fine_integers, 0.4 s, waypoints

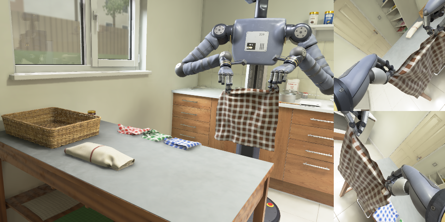R 393 -87 309, 20 6 -98, 94 28 21, 0, tips 20 49 121, 22 59 126, 7 49 123, -11 43 56, -22 42 51. L 433 137 339, 18 -10 -98, -85 49 -21, 0, tips 20 -51 120, 28 -56 126, 5 -39 118, -11 -43 56, -22 -42 51. Base. Camera 1728 169 463, -89 -40 -21, -42 91 4
39297,-8697,30945,17907,24143,2488,0,2050,4939,12077,2151,5928,12638,686,4922,12259,-1052,4288,5593,-2188,4174,5125,43258,13667,33907,-15158,26093,-2683,0,2036,-5131,12047,2769,-5551,12608,502,-3904,11769,-1054,-4258,5608,-2216,-4196,5124,0,0,0

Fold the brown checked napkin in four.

39315,-8803,26935,17749,24178,2583,0,2005,7420,10528,1966,3690,11686,505,3863,11567,-1026,4280,5620,-2112,4090,5196,43275,13688,29881,-15202,26047,-2805,0,2032,-7456,10512,1968,-3493,11643,525,-3786,11549,-991,-4201,5651,-2152,-4139,5145,9,0,0
